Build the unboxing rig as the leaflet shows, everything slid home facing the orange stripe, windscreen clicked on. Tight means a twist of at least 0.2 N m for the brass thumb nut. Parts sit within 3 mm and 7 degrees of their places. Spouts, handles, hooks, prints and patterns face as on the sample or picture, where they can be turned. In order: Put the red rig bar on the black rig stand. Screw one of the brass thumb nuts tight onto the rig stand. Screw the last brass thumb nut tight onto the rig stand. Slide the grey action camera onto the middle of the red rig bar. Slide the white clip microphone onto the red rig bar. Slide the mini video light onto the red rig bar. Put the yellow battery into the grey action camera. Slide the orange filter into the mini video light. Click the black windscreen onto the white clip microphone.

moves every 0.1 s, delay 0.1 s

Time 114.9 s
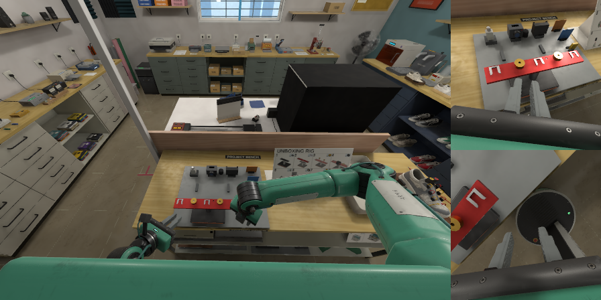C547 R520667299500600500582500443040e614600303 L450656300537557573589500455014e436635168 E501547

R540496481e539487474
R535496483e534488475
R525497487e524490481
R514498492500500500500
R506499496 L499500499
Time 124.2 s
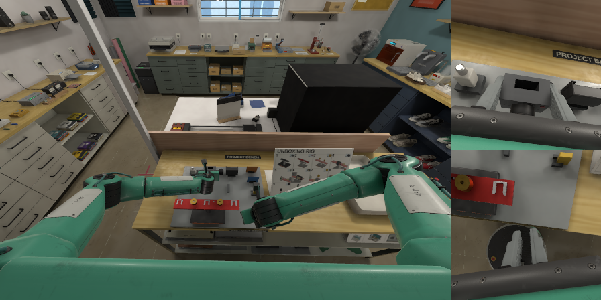C548 R522669307488595530594501534014e616590306 L475686374501559581600500498066e392615303 E501547

R487502509505483504500e501493502 L499474452
R487502509504483505500e503492501 L500474452
R487501508504483505500e503491502 L500474452
R487501508504483505500e502490503 L499476452501500500500
R487501508505483505500e502492502 L499482449
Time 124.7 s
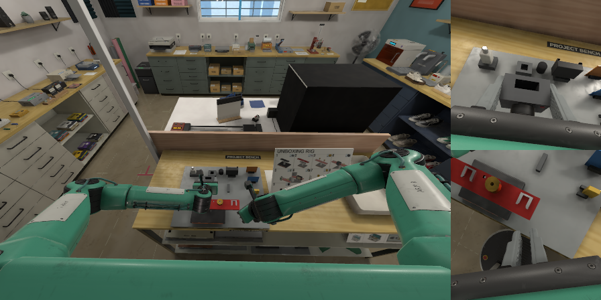C547 R514670313471590532577503563014e616586307 L475672348501559581600500498066e384615298 E501547

R487500508505483505500e504498498 L499488449
R487501508504483505500e505502496 L500497451
R488501508504484505500e504503496 L500504457
R488501508504484505500e503503497 L500508468
R488501507504483505500e502502498 L500508482
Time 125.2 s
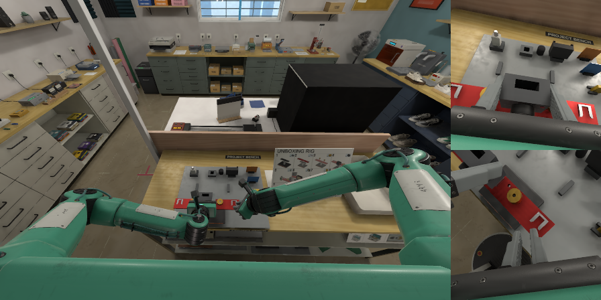C547 R507671318453584526553503585014e618586306 L474669323501559581600500498066e383621292 E501547

R488501507504484505500e499500501 L501505491
R489501506504486505500
R493500504503490503500 L500500499
R496499502502494502500e496497503
Re499501500
